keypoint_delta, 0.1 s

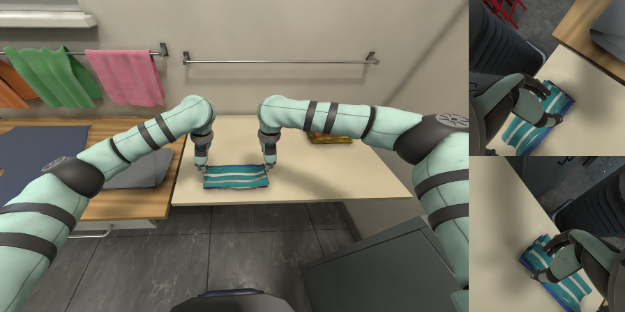R 115 423 372, -7 83 55, 12 55 -82, 40, tips 12 13 105, 18 66 105, 4 65 105. L -101 422 361, 2 84 55, 4 -55 83, 40, tips 13 -13 104, 18 -66 105, 3 -66 105. Base. Head -3 34. Camera 1270, 1 75 67, 100 -1 0

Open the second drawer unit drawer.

R502502488501472524499491526t500500500i500499501m500501500 L499502487497478517500485533t500501500i500500500m500500499 E500499
